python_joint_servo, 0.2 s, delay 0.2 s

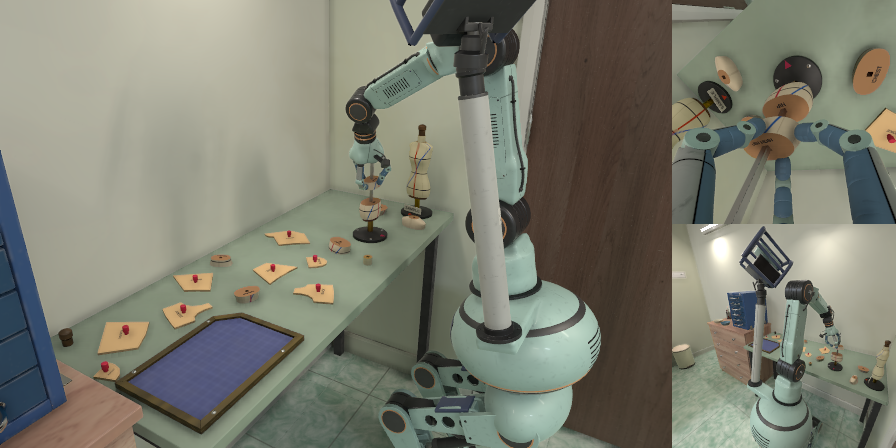R joints 3 -9 117 -23 54 -25, 379 -100 181, 11 -34 -94, 82 56 -11, 38, tips 0 -30 146, 18 10 143, -27 14 146. Torso joints 89. Base. Camera -317 1100 631, 52 -76 -39, -83 -56 0
arm.servo_j([0.047, -0.149, 2.038, -0.409, 0.943, -0.432])
arm.gripper.move(0.038)
arm.move_thumb(0.000, -0.030, 0.146)
arm.move_index(0.018, 0.010, 0.143)
arm.move_middle(-0.027, 0.014, 0.146)
torso.move(0.089)
base.move(0.000, 0.000, 0.000)

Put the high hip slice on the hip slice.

arm.servo_j([0.051, -0.085, 2.115, -0.454, 0.812, -0.360])
arm.gripper.move(0.023)
arm.move_thumb(0.000, -0.021, 0.143)
arm.move_index(0.016, 0.008, 0.142)
arm.move_middle(-0.018, 0.004, 0.142)
